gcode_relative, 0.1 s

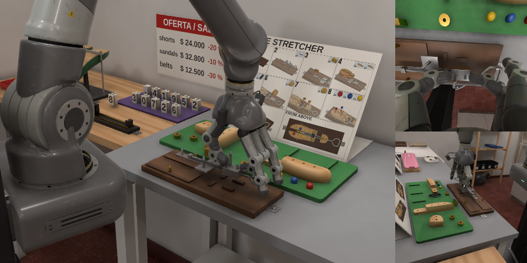R 450 -24 66, -1 1 -100, 27 -96 -2, 33, tips 0 -31 160, 30 95 177, 0 25 160, -30 95 177. Camera -159 -745 547, 53 75 -39, 82 -57 1

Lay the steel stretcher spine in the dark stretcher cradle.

G91 G1 X-0.6 Y-0.7 Z-0.9 A0.4 B0.4 C-0.3 S17.9
